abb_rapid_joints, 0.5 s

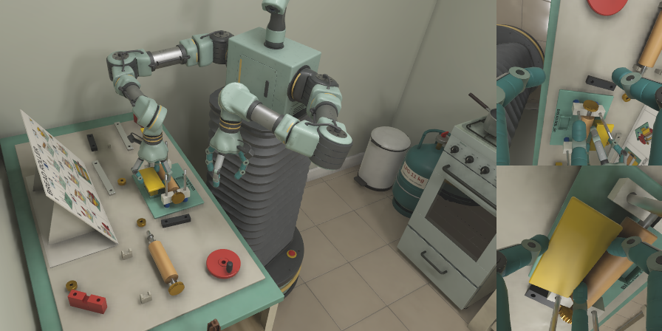R joints 86 26 -94 102 -128 104 64, 485 -90 905, 2 -1 -100, -94 34 -2, 66, tips 0 -43 147, 34 21 147, -34 21 147. L joints 99 39 -84 123 -129 120 66, 437 161 1042, 17 4 -99, 90 39 17, 78, tips 0 47 147, 41 -24 147, -41 -24 147. Torso joints 367. Base. Camera 1154 766 1847, -63 -45 -63, -64 76 9
T_ROB_R: MoveAbsJ [86.4,26.0,-93.5,102.0,-128.2,103.8,63.6], vmax, fine, tool0;
T_ROB_R: g_MoveTo 65.8;
T_ROB_R: Set_thumb [0.0,-43.0,147.1];
T_ROB_R: Set_index [33.5,21.2,146.7];
T_ROB_R: Set_middle [-34.0,21.1,146.7];
T_ROB_L: MoveAbsJ [99.2,38.9,-84.0,123.0,-128.6,120.1,66.4], vmax, fine, tool0;
T_ROB_L: g_MoveTo 78.1;
T_ROB_L: Set_thumb [0.0,46.6,147.0];
T_ROB_L: Set_index [41.0,-23.9,146.7];
T_ROB_L: Set_middle [-40.7,-23.7,146.8];
Set_torso [366.6];
Set_base [0.0,0.0,0.0];

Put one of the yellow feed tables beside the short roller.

T_ROB_R: MoveAbsJ [86.4,26.0,-93.6,102.0,-128.2,103.9,63.6], vmax, fine, tool0;
T_ROB_R: g_MoveTo 97.9;
T_ROB_R: Set_thumb [0.0,-64.6,146.3];
T_ROB_R: Set_index [46.1,28.3,146.7];
T_ROB_R: Set_middle [-46.6,28.2,146.7];
T_ROB_L: g_MoveTo 78.0;
T_ROB_L: Set_thumb [0.0,47.4,146.9];
T_ROB_L: Set_index [41.2,-24.5,147.0];
T_ROB_L: Set_middle [-40.7,-23.6,146.9];
Set_base [0.0,0.2,0.0];
